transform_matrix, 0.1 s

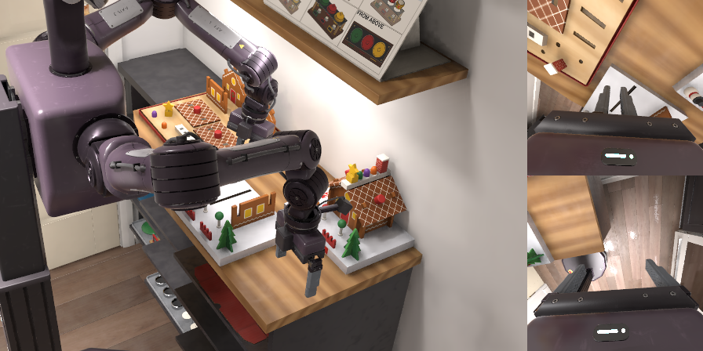R 363 -400 192, 0 0 -100, 0 -100 0, 110. L 494 106 101, -19 3 -98, 54 -83 -13, 18. Base. Camera -205 -1249 1169, 40 70 -59, 89 -45 6
right matrix: 1.000 0.000 -0.002 0.363 0.000 -1.000 0.002 -0.400 -0.002 -0.002 -1.000 0.192; gripper: 0.110
left matrix: 0.820 0.540 -0.187 0.494 0.554 -0.832 0.027 0.106 -0.141 -0.126 -0.982 0.101; gripper: 0.018
base: 0.000 0.000 0.000

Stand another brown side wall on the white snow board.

right matrix: 1.000 0.000 -0.001 0.363 0.000 -1.000 0.001 -0.400 -0.001 -0.001 -1.000 0.191
left matrix: 0.807 0.564 -0.175 0.498 0.577 -0.816 0.037 0.122 -0.122 -0.131 -0.984 0.097
